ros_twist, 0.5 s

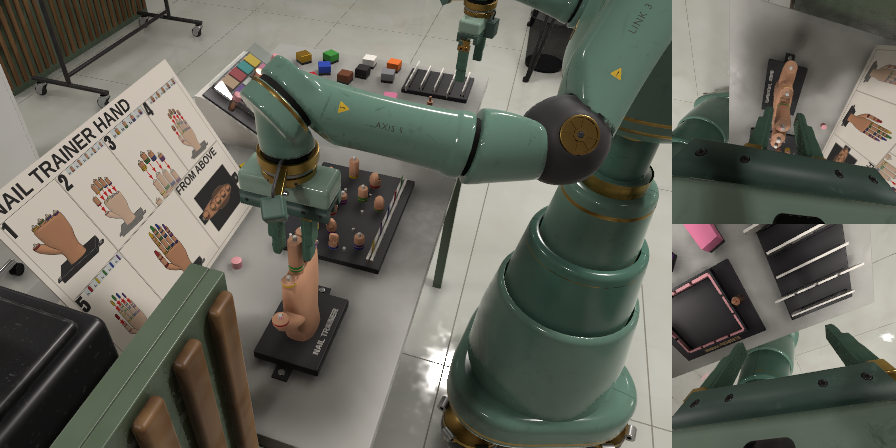R 366 -188 107, 0 0 -100, 0 -100 0, 110. L 344 589 192, 0 -1 -100, 99 17 0, 30. Base. Camera 46 1017 693, 36 -65 -67, -87 -49 1

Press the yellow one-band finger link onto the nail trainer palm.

right_twist: {linear: {x: 0.000, y: 0.000, z: 0.000}, angular: {x: 0.00, y: 0.00, z: 0.00}}
right_gripper: {position: 0.110}
left_twist: {linear: {x: 0.000, y: 0.000, z: 0.054}, angular: {x: 0.00, y: 0.00, z: 0.00}}
left_gripper: {position: 0.030}
cmd_vel: {linear: {x: 0.000, y: 0.000}, angular: {z: 0.000}}
